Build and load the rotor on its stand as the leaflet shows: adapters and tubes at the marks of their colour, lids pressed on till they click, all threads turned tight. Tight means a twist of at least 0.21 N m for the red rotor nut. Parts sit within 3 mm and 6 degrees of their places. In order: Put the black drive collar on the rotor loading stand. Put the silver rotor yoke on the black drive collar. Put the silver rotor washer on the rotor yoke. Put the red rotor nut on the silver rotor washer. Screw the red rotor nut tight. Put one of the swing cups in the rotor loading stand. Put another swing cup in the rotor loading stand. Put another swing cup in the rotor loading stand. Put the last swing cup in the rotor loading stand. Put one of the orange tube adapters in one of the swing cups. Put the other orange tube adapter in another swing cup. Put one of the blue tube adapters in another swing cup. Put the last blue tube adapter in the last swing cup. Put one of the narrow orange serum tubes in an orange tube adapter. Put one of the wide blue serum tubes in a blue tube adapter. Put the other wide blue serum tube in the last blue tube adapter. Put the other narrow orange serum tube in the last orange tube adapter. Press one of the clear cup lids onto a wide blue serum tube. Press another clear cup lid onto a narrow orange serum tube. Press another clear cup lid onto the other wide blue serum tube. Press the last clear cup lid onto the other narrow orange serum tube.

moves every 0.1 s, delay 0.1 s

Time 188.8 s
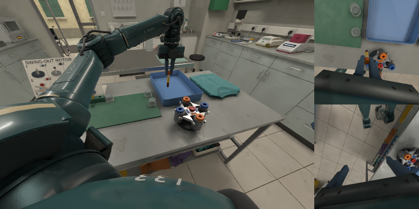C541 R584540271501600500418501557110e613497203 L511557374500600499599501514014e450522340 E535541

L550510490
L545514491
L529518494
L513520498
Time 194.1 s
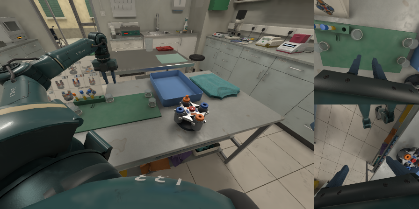C541 R584540271501600500418501557110e613498203 L428576386500600500599500514033e397536319 E535541

L449506508
L449508509
L449510508
L452514507
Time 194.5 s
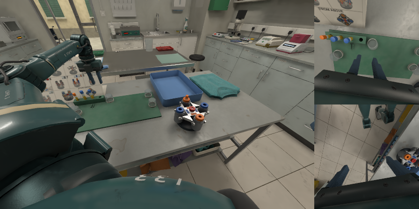C541 R584540271501600500418501557110e613498203 L403579390500600500599500514033e395537317 E535541

L457518507
L473520505
L489520503
L497513501
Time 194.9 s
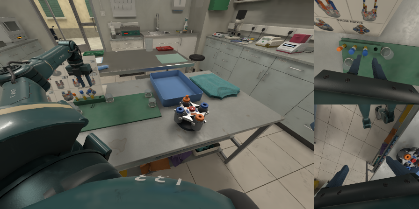C541 R584540271501600500418501557110e613498203 L386585393500600500599500514033e397538319 E535541

hold
hold
hold
L500507500
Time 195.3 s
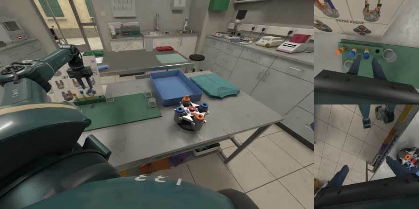C541 R584540271501600500418501557110e613498203 L385589393500600500599500514033e397538319 E535541

L500514500
L500515500
L500513500501500501500
L500509500
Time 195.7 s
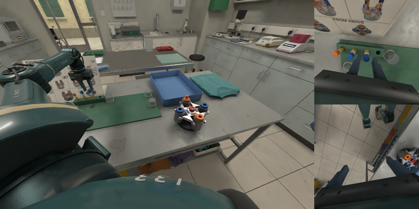C541 R584540271501600500418501557110e613498203 L385593393500600500599500514033e397539319 E535541

L500505500500500500500
hold
hold
hold
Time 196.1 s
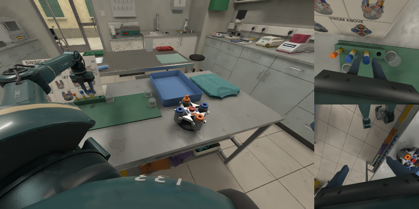C541 R584540271501600500418501557110e613498203 L385596393499600501599501514033e396539318 E535541

L500500500500500500467
hold
hold
hold
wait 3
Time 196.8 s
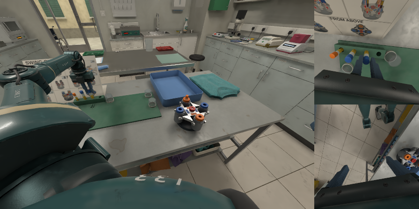C541 R584540271501600500418501557110e613498203 L385596393499600501599501514018e396539318 E535541

hold
hold
hold
L500490500
L500478500
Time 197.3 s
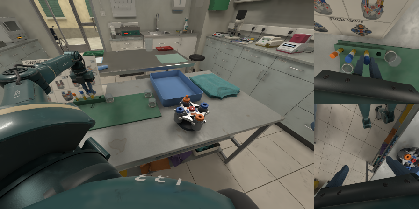C541 R584540271501600500418501557110e613498203 L385596393499600501599501514017e396539318 E535541

L501464500
L504456499
L515456496
L528460494
